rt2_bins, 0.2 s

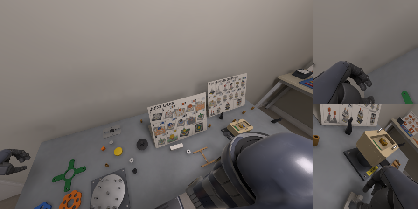R 195 -589 42, 0 0 -100, 40 -92 0, 12, tips 15 28 124, 15 65 125, 6 44 74, -10 41 66, -21 39 59. L 411 441 253, 17 3 -98, -97 -17 -17, 18, tips 15 -30 124, 24 -64 125, 6 -63 126, -10 -40 66, -21 -39 59. Base. Head -20 46. Camera 108 -28 726, 65 -24 -72, -34 -94 0

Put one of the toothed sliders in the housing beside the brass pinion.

0 128 128 122 128 128 128 225 128 128 128 128 128 128 128 128 128 128 128 128 128 128 128 128 128 128 128 128 128 207 128 128 128 128 128 128 128 128 128 128 128 128 128 128 128 128 128 128 128 128
